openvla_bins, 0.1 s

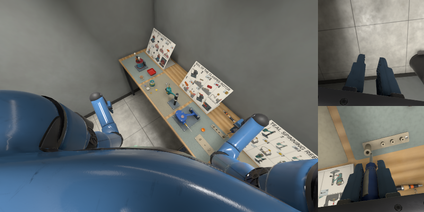R 549 184 776, 0 48 88, -52 -75 41, 24. L -410 50 889, 0 48 88, -95 27 -15, 23. Base. Camera 936, 0 -48 -88

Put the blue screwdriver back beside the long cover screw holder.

130 130 129 128 127 125 0 128 128 128 128 128 128 63 128 128 128
